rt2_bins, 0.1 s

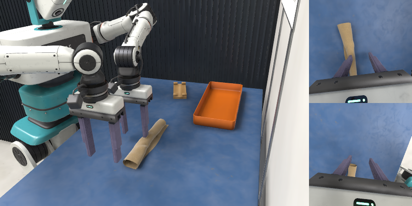R 515 -228 96, 0 -1 -100, -98 -20 0, 70. L 469 -38 41, 1 1 -100, -98 -20 -1, 65. Base. Camera 939 -599 515, -50 73 -45, 84 54 -5

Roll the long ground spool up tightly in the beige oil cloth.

0 128 128 128 128 128 128 116 133 129 127 128 128 128 125 128 128 128
